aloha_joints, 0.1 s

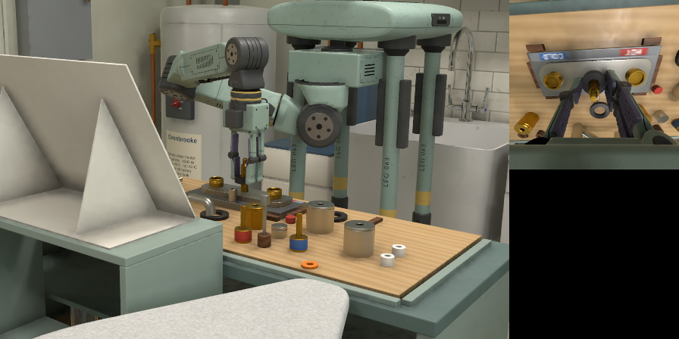R joints 61 104 -66 124 -64 101 -108, 577 31 82, 0 0 -100, 6 100 0, 38. Torso joints 574. Camera 1732 893 412, -79 -57 -22, -59 81 2
[1.061, 1.823, -1.151, 2.172, -1.120, 1.759, -1.879, 0.32, 0.574]

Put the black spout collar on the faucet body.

[1.062, 1.816, -1.161, 2.181, -1.132, 1.752, -1.877, 0.25, 0.574]
